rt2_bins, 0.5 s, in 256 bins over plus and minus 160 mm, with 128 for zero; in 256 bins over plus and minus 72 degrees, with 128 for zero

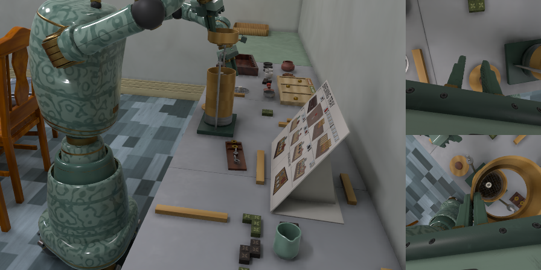R 524 46 375, 18 33 -93, 86 -51 -1, 4. L 608 262 155, 36 -13 -92, -35 -94 -1, 28. Base. Camera 674 -1311 618, -11 89 -44, 99 14 4

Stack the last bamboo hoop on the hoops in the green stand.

0 127 143 67 128 128 128 255 128 128 128 128 128 128 191 128 128 128
